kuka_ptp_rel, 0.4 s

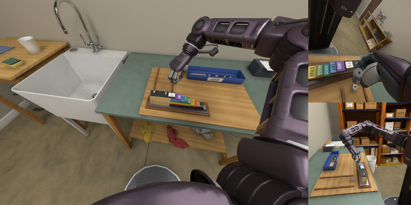R joints 121 44 -127 81 151 -81 -94, 475 -185 997, 0 0 -100, -42 91 0, 20, tips 12 24 104, 20 55 105, 5 57 105, -9 36 47, -18 35 43. Torso joints 590. Base. Camera 125 -16 1305, 61 -11 -79, -18 -98 0

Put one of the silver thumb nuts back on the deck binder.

PTP_REL {A1 1.85, A2 -5.38, A3 -1.53, A4 5.65, A5 3.01, A6 2.09, A7 -3.82}
GRIP(4.3)
